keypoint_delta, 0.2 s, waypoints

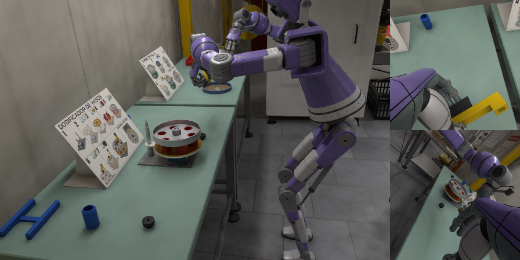R 171 408 1764, -20 98 -3, -41 -11 -90, 40, tips 15 19 124, 24 74 126, 6 75 125, -10 40 66. L 14 490 1591, 55 78 30, 81 -59 7, 35, tips 15 -21 124, 24 -70 126, 6 -71 125, -10 -42 56. Base. Camera 713, -3 43 90, 100 8 0

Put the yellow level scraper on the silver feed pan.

R472483466479498494470488500t500500500i500500500r500500500 L489482487496488522527477518t501487498i499506498m500505499r500500500 B500500500
